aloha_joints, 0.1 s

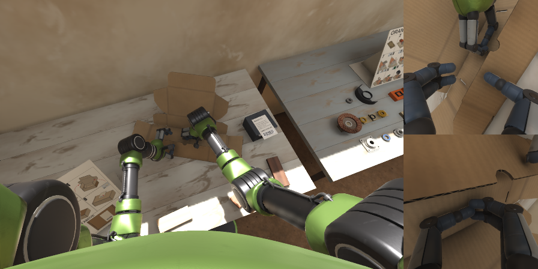R joints -30 17 65 -9 -83 -53, 516 82 4, 11 53 -84, 3 84 54, 0, tips 0 -2 127, 12 5 131, -12 5 131. L joints 8 -13 102 31 -87 -13, 477 149 66, 71 -41 -57, -69 -30 -65, 45, tips 0 30 129, 12 -32 131, -12 -32 130. Torso joints 737. Base. Camera 91 3 902, 44 1 -90, 2 -100 0
[0.137, -0.235, 1.781, 0.541, -1.520, -0.225, 0.35, 0.000, 0.030, 0.129, 0.012, -0.032, 0.131, -0.012, -0.032, 0.130, -0.531, 0.299, 1.139, -0.151, -1.455, -0.929, 0.00, 0.000, -0.002, 0.127, 0.012, 0.005, 0.131, -0.012, 0.005, 0.131, 0.737, 0.000, 0.000, 0.000]

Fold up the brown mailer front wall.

[0.131, -0.232, 1.775, 0.537, -1.518, -0.221, 0.40, 0.000, 0.036, 0.130, 0.012, -0.032, 0.130, -0.012, -0.032, 0.130, -0.514, 0.286, 1.113, -0.106, -1.397, -0.946, 0.00, 0.000, -0.005, 0.129, 0.012, 0.005, 0.130, -0.012, 0.004, 0.130, 0.736, 0.000, 0.000, 0.000]
